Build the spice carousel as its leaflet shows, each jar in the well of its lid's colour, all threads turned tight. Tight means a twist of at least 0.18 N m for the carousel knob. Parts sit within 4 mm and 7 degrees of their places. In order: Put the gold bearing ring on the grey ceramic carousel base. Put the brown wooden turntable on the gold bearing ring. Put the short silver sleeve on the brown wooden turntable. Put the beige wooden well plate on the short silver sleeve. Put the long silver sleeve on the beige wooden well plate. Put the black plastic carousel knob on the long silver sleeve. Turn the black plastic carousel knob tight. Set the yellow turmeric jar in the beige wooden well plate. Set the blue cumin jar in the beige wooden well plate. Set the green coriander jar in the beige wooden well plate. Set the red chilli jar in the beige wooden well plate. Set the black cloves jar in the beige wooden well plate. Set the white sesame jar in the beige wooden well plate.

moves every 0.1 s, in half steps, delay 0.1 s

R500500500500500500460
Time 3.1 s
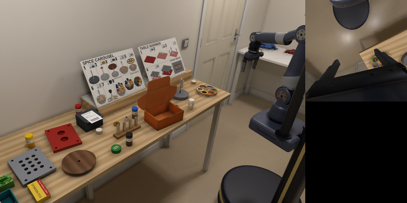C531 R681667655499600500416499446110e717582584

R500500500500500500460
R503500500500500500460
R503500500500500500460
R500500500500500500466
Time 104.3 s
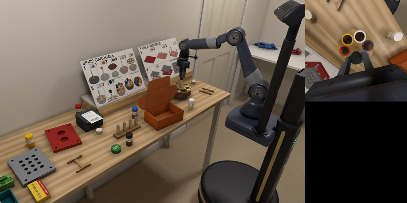C531 R565686658501600500532500405036e633598618

R503500500502608499500
R503500500502608499500
R503500500502606499500
R503500500503608497500
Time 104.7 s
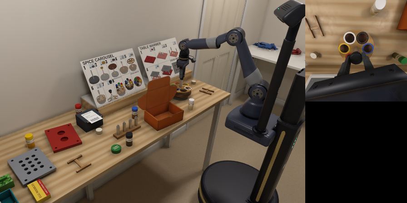C531 R565686658501600499444499417036e633599618

R503500500503608497500
R503500500503608497500
R503500500503606497500
R503500500502608496500
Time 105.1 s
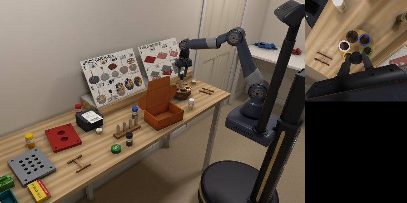C531 R565686658500600498401499485036e634598618

R503500500502606496500
R503500500502608496500
R503500500500608497500
R503500500500608497500
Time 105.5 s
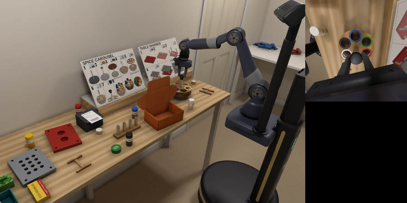C531 R565686658500600499422500562036e633598618

R503500500500608497500
R503500500499608498500
R503500500500608500500
R503500500500584500500
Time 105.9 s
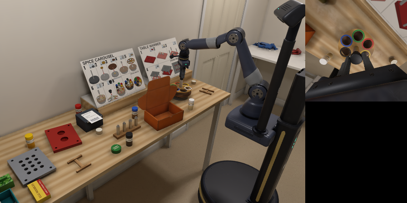C531 R565686658501600499482501598036e633599618

R503500500500540500500
hold
hold
R503500500500500500510
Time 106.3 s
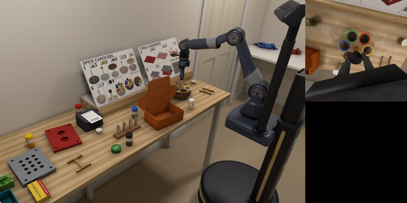C531 R565686658500600499530501595036e633599618

hold
hold
hold
R502498499500492500500
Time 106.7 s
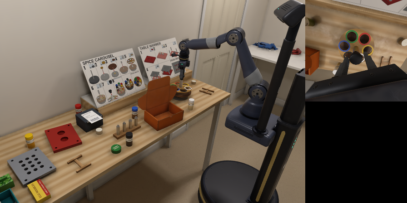C531 R565686658500600499530501595046e633599618

R502498499500454500500
R503498500500412500500
R503498500498394501500
R502498499498392501500
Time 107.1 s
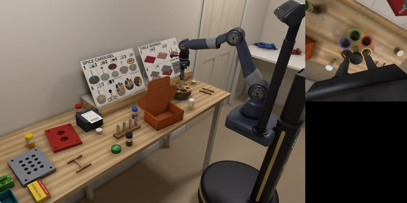C531 R565686658501600499496501600046e633599618

R503498500498390501500
R503498500498392501500
R503498500498392501500
R502500499498392501500
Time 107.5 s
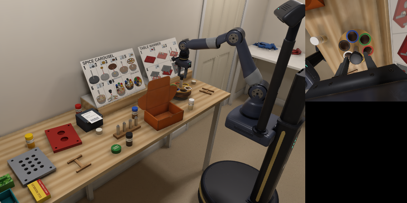C531 R565686658501600499423501564046e633599618

R502500499498392501500
R503498500498390501500
R503498500498392501500
R503498500498392501500
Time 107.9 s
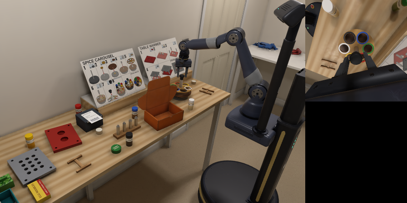C531 R565686658500600499400500497046e633599618

R503498500498394501500
R503498500498394501500
R502498499498392501500
R502500499498390501500
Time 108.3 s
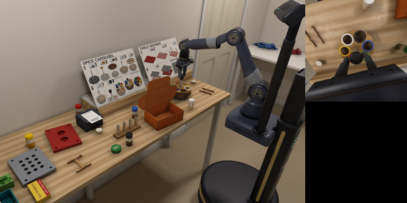C531 R565686658500600499434499425046e633599618

R503500500500390503500
R503498500500390503500
R503498500500392500500
R503498500500394500500
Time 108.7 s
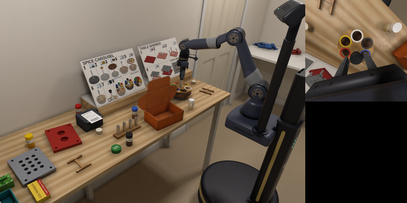C531 R565686658500600498523498403046e633598618

R503498500498390501500
R503498500498390501500
R502500499498392501500
R502500499498392501500
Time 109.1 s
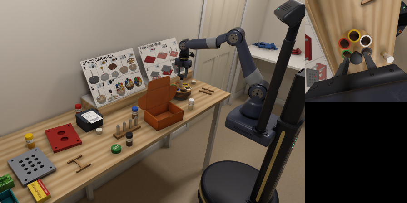C531 R565686658500600498587499450046e633599618

R503498500500392503500
R503498500500390503500
R503498500498392501500
R503498500498400501500
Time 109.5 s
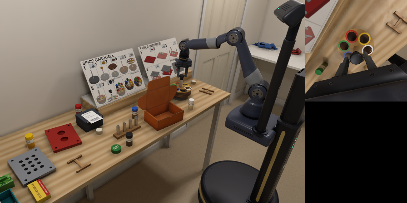C531 R565686658500600498595500531046e633599618

R503498500500438500500
R502498499500480500500
hold
hold
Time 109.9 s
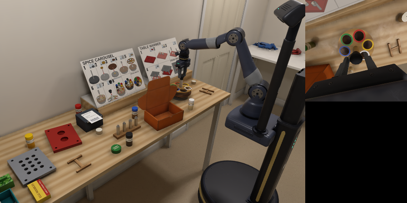C531 R565686658501600498570500572046e633599618

R503498500500500500479
hold
hold
hold
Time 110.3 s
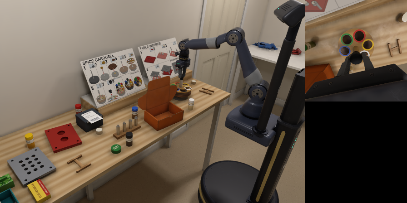C531 R565686658501600498570500572036e633599618

R503500500501508502500
R503500500501546502500
R503500500502588499500
R503500500502606499500
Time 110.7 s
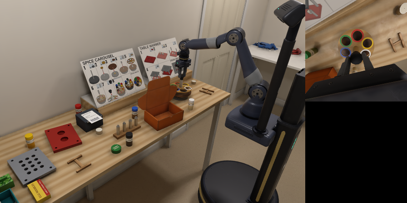C531 R565686658500600499585501553036e633599618

R503500500502608499500
R503500500502608496500
R503500500502608496500
R503500500502608496500
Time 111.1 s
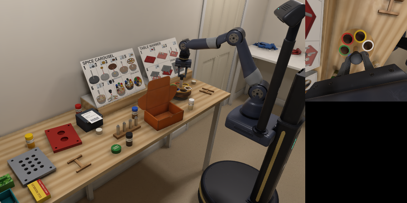C531 R565686658500600498599500483036e633598618

R503500500502610496500
R503500500502608496500
R503500500500608497500
R503500500500608497500
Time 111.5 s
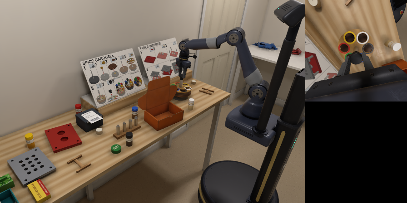C531 R565686658501600500554499416036e633599618

R503500500500610497500
R503500500502610499500
R503500500502608499500
R503500500502608499500
